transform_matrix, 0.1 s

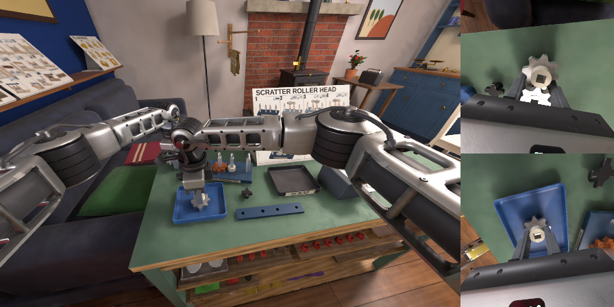R 427 86 39, 0 0 -100, 99 12 0, 28. L 614 197 19, 0 0 -100, 99 -15 0, 44. Base. Head -1 36. Camera 128 -1 415, 80 -1 -59, -2 -100 0
right matrix: -0.120 0.993 -0.003 0.427 0.993 0.120 0.002 0.086 0.002 -0.003 -1.000 0.039; gripper: 0.028
left matrix: 0.151 0.989 -0.002 0.614 0.989 -0.151 0.002 0.197 0.002 -0.002 -1.000 0.019; gripper: 0.044
base: 0.000 0.000 0.000
head: -0.018 0.635

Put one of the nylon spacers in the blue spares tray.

right matrix: -0.120 0.993 -0.001 0.426 0.993 0.120 0.003 0.086 0.003 -0.001 -1.000 0.032; gripper: 0.016
left matrix: 0.151 0.989 0.000 0.614 0.989 -0.151 0.001 0.196 0.001 0.000 -1.000 0.021; gripper: 0.032
head: -0.015 0.634
